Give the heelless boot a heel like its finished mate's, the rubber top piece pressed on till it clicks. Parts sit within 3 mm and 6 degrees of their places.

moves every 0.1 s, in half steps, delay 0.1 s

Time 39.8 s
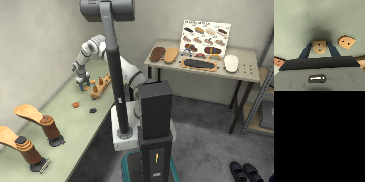C541 R385758564500600500551500586062e437637518

hold
hold
hold
hold
hold
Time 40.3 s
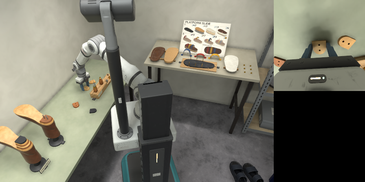C541 R384758564500600500551500586049e437637518

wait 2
R498480490
R494456479
R486432454
R481422432500498500500
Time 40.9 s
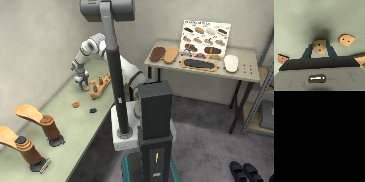C541 R384752561500600500551500586048e437634516

R478422414
R479426405500496500500
R481432400499496498500
R482438397499494498500
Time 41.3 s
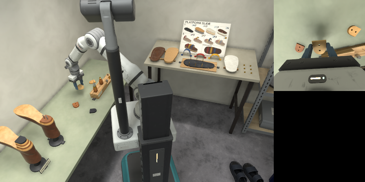C541 R380737544500600501550500587048e439621505

R482442393
R484446390498494501500
R484446390498494501500
R482448393498494501500
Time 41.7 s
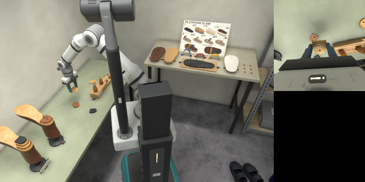C541 R376726523500600500546500589048e442611492

R482450391500496500500
R482452391499494498500
R481450389
R482450391498494501500
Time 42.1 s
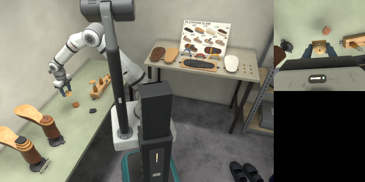C541 R373716501500600501543499590048e445604479

R484452390498494501500
R484452390498494501500
R481452389500494500500
R481452389500494500500
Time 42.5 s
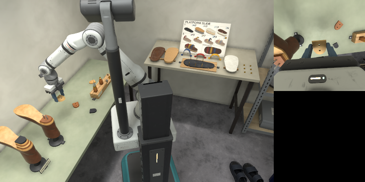C541 R369706479500600500540500592048e448599468

R483454388497494499500
R481456389497494499500
R481460389498494501500
R482468391500494500500
